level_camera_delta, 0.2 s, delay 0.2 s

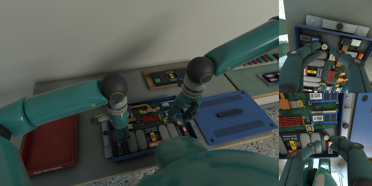R 166 520 330, -1 100 -1, 97 1 25, 21, tips 0 -20 146, 12 19 147, -12 19 147. L -59 534 278, 0 100 0, -36 0 93, 22, tips 0 20 145, 12 -19 147, -12 -19 147. Base. Camera 592, 1 76 65, 100 -2 0

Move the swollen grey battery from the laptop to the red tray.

R500500500500500500501t500499500i500501500m500500500 L502494500499601500501t500500500i500499500m500500500 B500500500
